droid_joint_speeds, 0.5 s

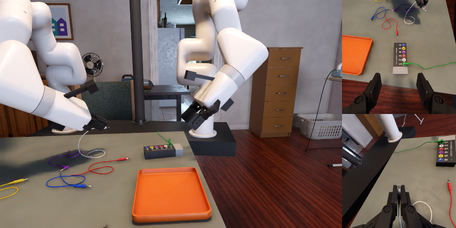R joints 8 34 16 97 41 86 -108, 431 7 892, -67 53 -52, 73 56 -38, 6. L joints 3 -17 -19 152 52 54 -122, 418 286 906, 22 -67 -70, -95 -31 0, 66. Camera 1050 296 1074, -97 -11 -24, -11 99 -1

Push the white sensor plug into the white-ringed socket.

[0.48, -0.25, -0.14, -0.07, -0.07, -0.20, 2.16, 0.99, 0.00, 0.00, 0.00, 0.00, 0.00, 0.00, 0.00, 0.26]
